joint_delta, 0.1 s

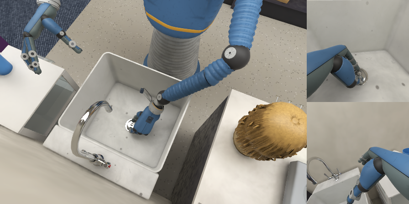R joints 139 56 18 121 -6 26 2, 737 -306 1091, 42 68 -60, 88 -47 8, 154, tips 26 -17 196, 37 167 199, 7 168 200, -22 168 194. L joints 69 15 53 67 4 26 -30, 760 8 583, 7 -48 -87, -99 -15 0, 16, tips 28 -44 198, 29 -101 200, 11 -69 108, -18 -67 97. Torso joints 298. Camera 1000 263 1771, -34 -16 -93, -42 91 0

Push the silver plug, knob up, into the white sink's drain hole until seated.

L500500500500499500500502t498502500i500500500m500499509r500502508
